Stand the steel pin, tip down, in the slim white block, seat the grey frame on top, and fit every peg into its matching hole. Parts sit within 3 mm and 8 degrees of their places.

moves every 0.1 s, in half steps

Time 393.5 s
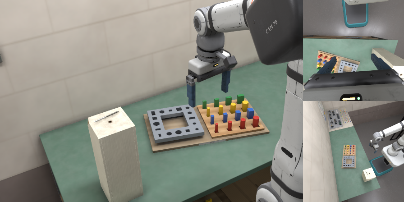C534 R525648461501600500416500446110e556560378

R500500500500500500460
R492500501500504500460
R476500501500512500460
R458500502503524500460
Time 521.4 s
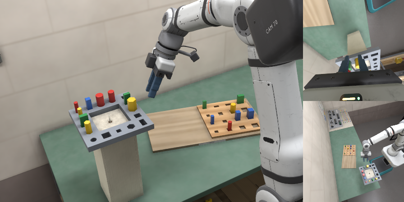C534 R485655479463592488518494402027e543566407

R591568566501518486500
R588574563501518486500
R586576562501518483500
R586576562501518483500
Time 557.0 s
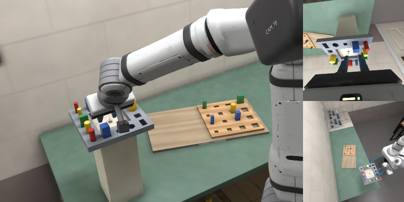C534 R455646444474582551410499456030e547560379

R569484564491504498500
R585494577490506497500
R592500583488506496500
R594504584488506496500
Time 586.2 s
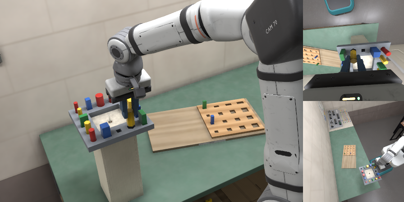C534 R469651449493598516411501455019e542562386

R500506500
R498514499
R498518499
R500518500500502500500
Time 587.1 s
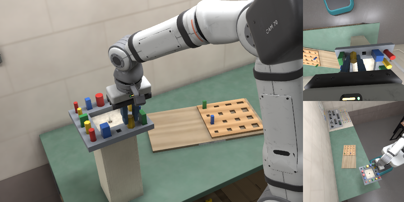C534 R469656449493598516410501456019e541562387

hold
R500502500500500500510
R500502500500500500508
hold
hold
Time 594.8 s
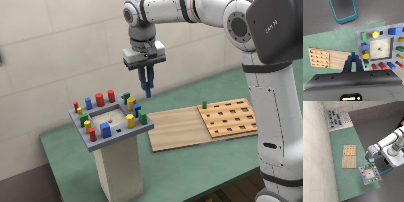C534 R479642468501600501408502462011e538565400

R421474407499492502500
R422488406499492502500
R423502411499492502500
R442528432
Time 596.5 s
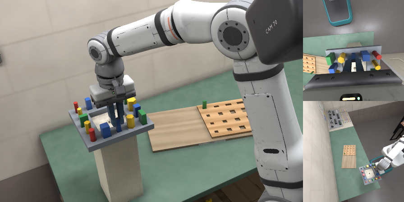C534 R460655445501600500411500455011e531565394

hold
hold
R501500498502500501500
hold
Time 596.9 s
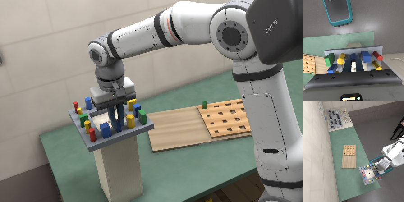C534 R460657445500600500411500455011e531565394

hold
R500500500498500499517
hold
hold
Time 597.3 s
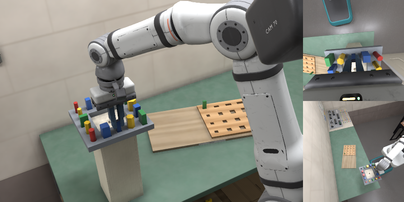C534 R460657445501600500411500455013e531565394

hold
hold
hold
R500496500
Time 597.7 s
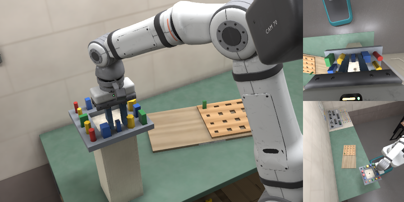C534 R460657445501600500411500455028e531565394

R500482500
R500468500
R502458501
R505454507
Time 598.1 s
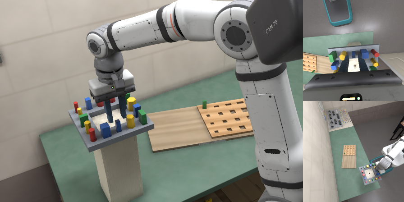C534 R460649445500600500411500455028e532565393

R520462532503502500500
R539474560504504501500
R554486585506504502500
R563496603506506502500
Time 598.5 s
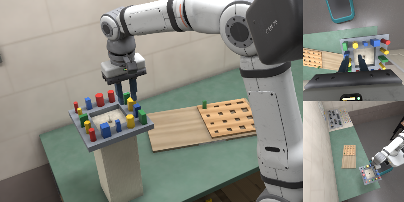C534 R469644460499600503409501458028e535564395

R567504608507506501500
R567510608507506501500
R568522607509506502500
R566536605509506502500
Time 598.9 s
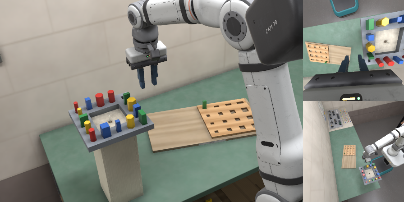C534 R483648483498600508408501462028e537566403

R562552602509508502500
R558562596509508502500
R558566594509506502500
R556568592507506501500
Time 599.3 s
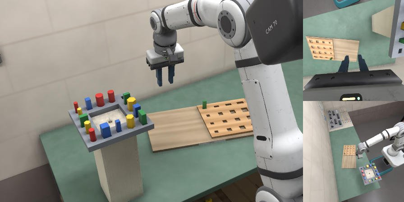C534 R496661504497599513406501467028e537571416

R556572592507508501500
R556572592509508502500
R558572591509506502500
R556570592509506502500
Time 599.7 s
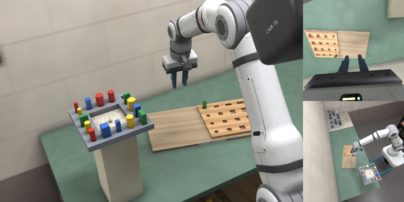C534 R508676524496598518404502472028e538580431

R555570594509506502500
R556572592509506502500
R558572591509508502500
R556570592509508502500
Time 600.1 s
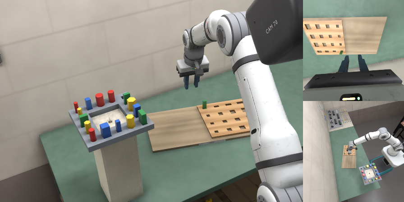C534 R520691544496597523403501477028e541593447

R555570591509506502500
R555572591509506502500
R553574590509506502500
R550578582509506502500
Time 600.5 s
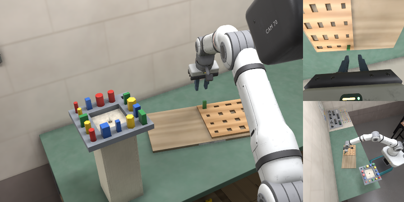C534 R532707564495596528402501481028e546611461

R536580557
R518580532504502501500
R506564515503502500500
R500544503
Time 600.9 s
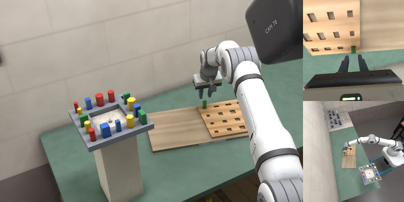C534 R536722570496595530401501483028e549627468

R498522499
R498508499
hold
hold
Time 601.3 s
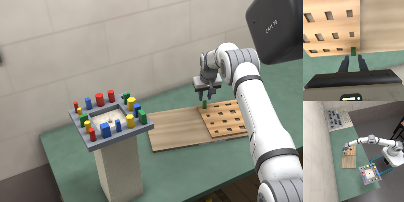C534 R536724570496595531401501483028e548628469

R498514499500502500500
R498526499502504501500
R500532500
R501528498502502501500
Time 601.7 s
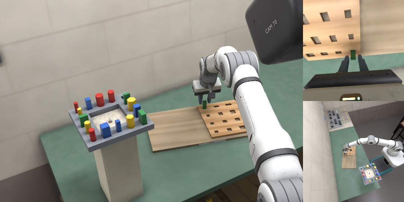C534 R536729570496595531401500485028e548630470

R501518498
R500506500500502500500
hold
hold
R500498500500500500480
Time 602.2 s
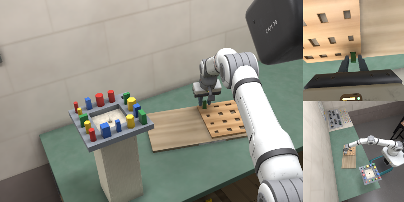C534 R536731570496595531401500486028e548632470

hold
hold
hold
hold
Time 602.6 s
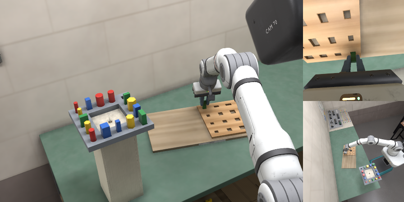C534 R536731570496595531401500486015e548632470

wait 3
R500496500
R500482500
R500462497
R497440495500498500500
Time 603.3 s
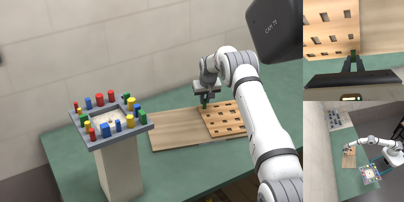C534 R536727570496595531401500486015e548629469

R490426490500492500500
R471418472499480502500
R452414451499466502500
R438416437498456499500
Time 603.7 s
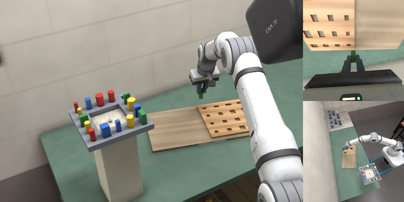C534 R530710564491595531404500472015e547614463

R430422430498452499500
R429428429500452500500
R430428428500452500500
R431426426497450500500
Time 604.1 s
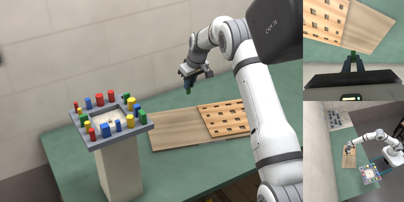C534 R515693549482595526420501440015e543598451

R430426428497450500500
R430426428500450500500
R430426428500450500500
R431426426497450500500
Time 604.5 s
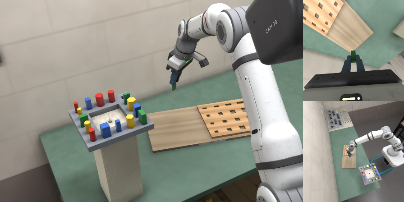C534 R500677533474595517447501415015e540586440

R431428426497450500500
R430428428500450500500
R431426426500450500500
R433426427497450500500
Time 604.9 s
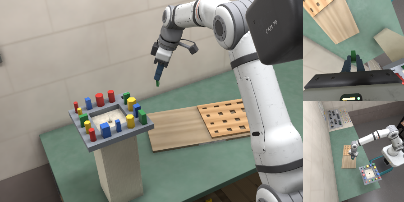C534 R486661517470595507482501402015e537579430

R433428427497450500500
R433428427500450500500
R432430425500452500500
R431440423499452502500
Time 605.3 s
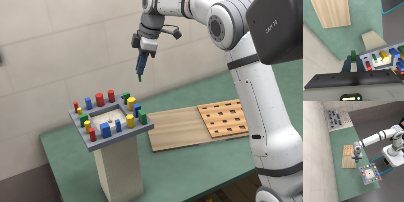C534 R472646501470595495519501402015e533576423

R431460426497454500500
R447500444498464499500
R466538462500478500500
R485552483
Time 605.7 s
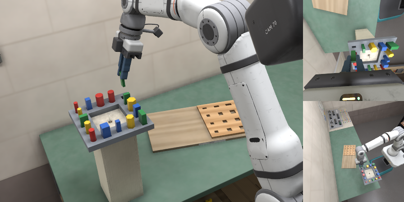C534 R460645488473595487544500410015e528576420

R497542495499498502500
R500522500
R502506501
hold
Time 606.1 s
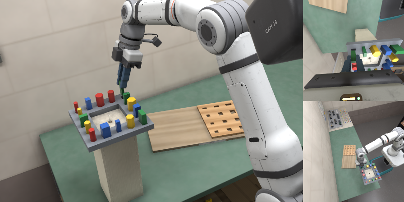C534 R460651487472595486545500411015e527576420

hold
R500508500501502498500
R501518498
R501520498
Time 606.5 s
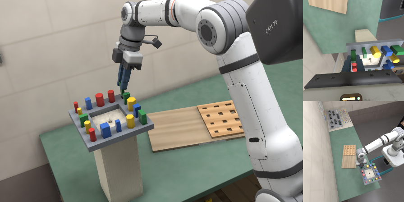C534 R460652487473595486544500410015e527576420

R500518500
R500518500
R502520501
R500510500
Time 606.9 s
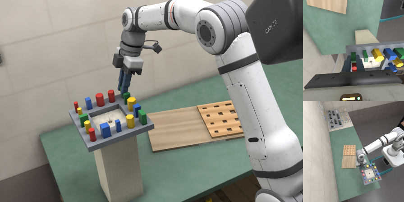C534 R460656487473595486544500410015e527577421

hold
hold
R500500500500500500510
R500500500500500500509
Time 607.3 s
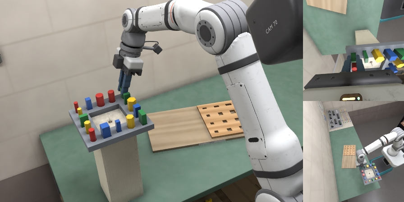C534 R460657487473595487544500410017e527577421

hold
hold
R500490500
R500474500
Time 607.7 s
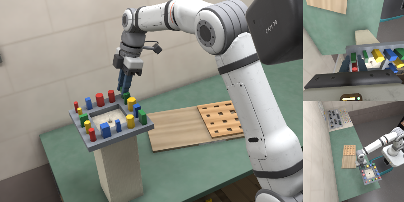C534 R460656487473595486544500410024e527577421

R503456497
R505444494502504501500
R515438479501514506500
R531438453498528512500
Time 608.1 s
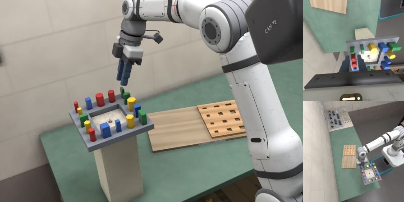C534 R461645485471595488540501408024e530573416

R544438430498540519500
R551440418498546522500
R555444416498548522500
R554446418498550522500
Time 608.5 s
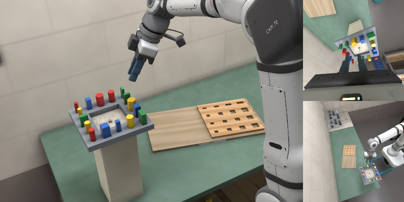C534 R472632469454589500508503400024e547562392

R551450425498546519500
R546458434497538516500
R535468451497530513500
R523476465498522509500
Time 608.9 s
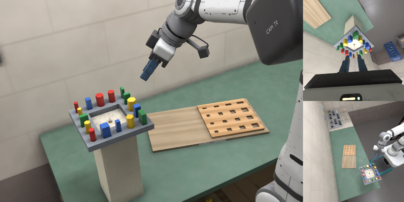C534 R482623455445582514477501403024e561560368

R514486480499512504500
R503494493
R500500500
hold
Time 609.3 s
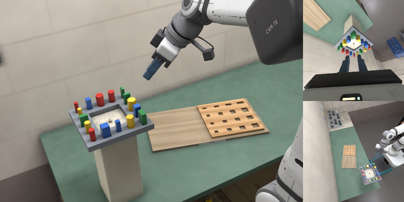C534 R484621452444581517472500404024e564560363

hold
hold
hold
hold
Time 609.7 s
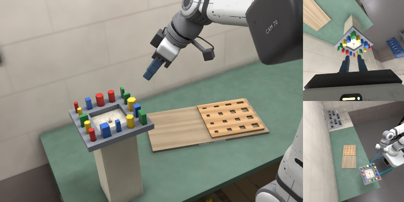C534 R484621452444581516472500404024e564560364

hold
hold
hold
hold
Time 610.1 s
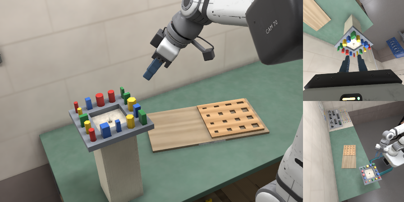C534 R484621452444581516472500404024e564560364

done
